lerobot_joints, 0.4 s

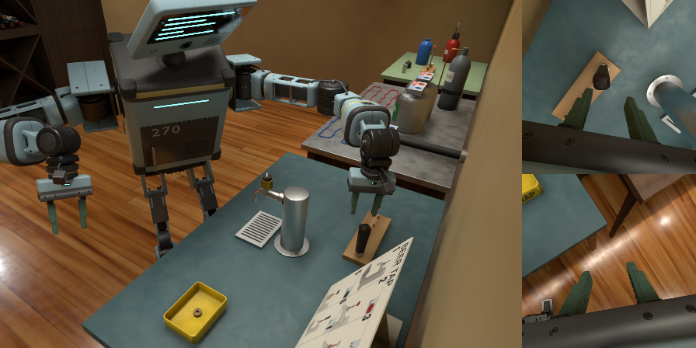R joints 92 79 -61 138 -113 89 42, 422 -357 953, 40 -11 -91, 20 -96 21, 50. L joints 122 39 -96 57 -85 90 -12, 642 369 942, -1 0 -100, -51 -86 1, 46. Torso joints 401. Base. Camera 1204 -208 1533, -76 36 -54, 41 91 2
{"right_j1.pos": 92.0, "right_j2.pos": 79.4, "right_j3.pos": -60.7, "right_j4.pos": 138.0, "right_j5.pos": -113.1, "right_j6.pos": 89.0, "right_j7.pos": 42.2, "right_grip.pos": 46, "left_j1.pos": 121.7, "left_j2.pos": 38.5, "left_j3.pos": -95.8, "left_j4.pos": 56.7, "left_j5.pos": -85.1, "left_j6.pos": 90.0, "left_j7.pos": -12.5, "left_grip.pos": 42, "t1.pos": 400.6, "forward.pos": 0.0, "left.pos": 0.0, "turn_left.pos": 0.0}

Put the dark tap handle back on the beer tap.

{"right_j1.pos": 92.0, "right_j2.pos": 79.4, "right_j3.pos": -60.8, "right_j4.pos": 138.0, "right_j5.pos": -113.1, "right_j6.pos": 89.0, "right_j7.pos": 42.2, "right_grip.pos": 46, "left_j1.pos": 119.0, "left_j2.pos": 36.8, "left_j3.pos": -96.1, "left_j4.pos": 51.5, "left_j5.pos": -85.6, "left_j6.pos": 87.4, "left_j7.pos": -1.9, "left_grip.pos": 42, "t1.pos": 400.6, "forward.pos": 0.0, "left.pos": 0.1, "turn_left.pos": 0.0}
